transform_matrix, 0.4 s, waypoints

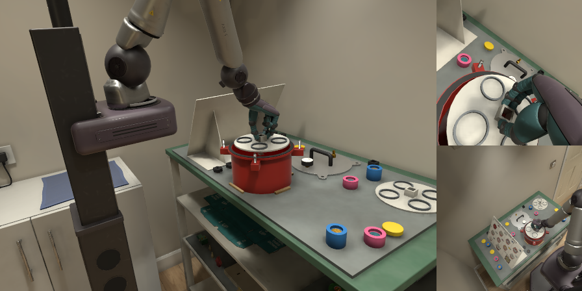R 427 -77 170, -2 8 -100, 100 0 -2, 20, tips 16 29 124, 24 64 125, 7 64 124, -10 43 56, -22 42 51. Base. Camera -138 -818 471, 45 83 -33, 86 -50 -8
matrix: 0.005 1.000 -0.020 0.427 0.997 -0.003 0.076 -0.077 0.076 -0.020 -0.997 0.170; gripper: 0.020; thumb: 0.016 0.029 0.124; index: 0.024 0.064 0.125; middle: 0.007 0.064 0.124; ring: -0.010 0.043 0.056; little: -0.022 0.042 0.051
base: 0.000 0.000 0.000

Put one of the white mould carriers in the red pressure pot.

matrix: 0.001 1.000 -0.020 0.428 0.997 0.000 0.074 -0.072 0.074 -0.020 -0.997 0.166; gripper: 0.006; thumb: 0.017 0.048 0.117; index: 0.023 0.054 0.122; middle: 0.006 0.055 0.121; little: -0.021 0.041 0.051
